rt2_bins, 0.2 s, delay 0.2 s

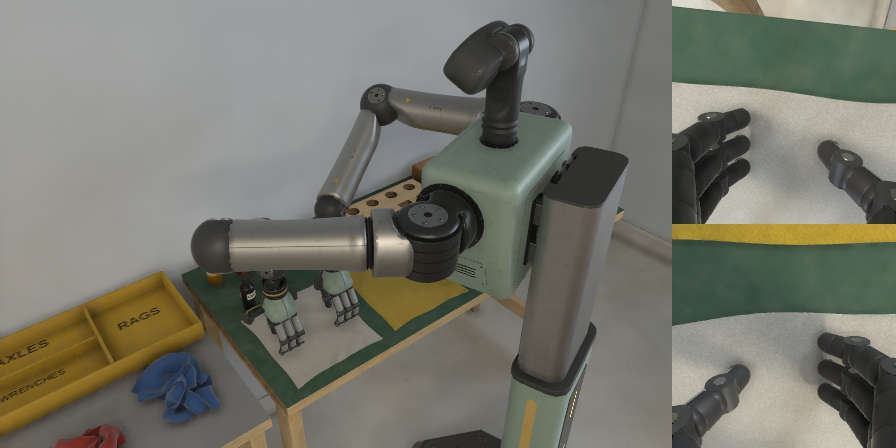R 421 55 20, 0 1 -100, -95 32 1, 54, tips 0 -37 145, 23 35 146, 0 35 146, -23 35 146. L 476 210 24, 0 0 -100, 95 -32 0, 54, tips 0 36 145, 23 -35 147, 0 -35 147, -23 -35 147. Base. Camera -297 955 1083, 51 -65 -57, -81 -58 -6

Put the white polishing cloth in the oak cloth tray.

0 128 128 128 128 128 126 146 128 128 128 128 128 128 128 128 128 128 128 128 127 128 126 128 128 128 145 128 128 128 128 128 128 128 128 128 128 128 128 128 128 128
